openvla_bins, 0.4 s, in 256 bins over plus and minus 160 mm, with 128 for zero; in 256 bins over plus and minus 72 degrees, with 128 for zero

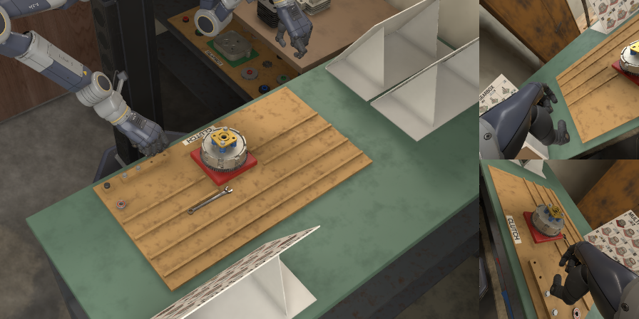R -236 -23 1600, 0 65 76, 97 19 -16, 9, tips 18 30 106, 18 64 108, 6 43 74, -10 40 66, -21 39 60. L 141 -302 1705, -3 65 76, -62 -61 50, 24, tips 16 -20 106, 16 -74 108, 6 -44 74, -10 -40 66, -22 -39 59. Base. Camera 1303, 3 -65 -76

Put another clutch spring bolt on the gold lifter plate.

102 150 141 129 105 101 23 128 128 128 128 128 128 128 128 128 128 128 128 128 128 128 128 128 128 128 128 128 65 128 128 128 128 128 128 128 128 128 128 128 128 128 128 128 128 128 128
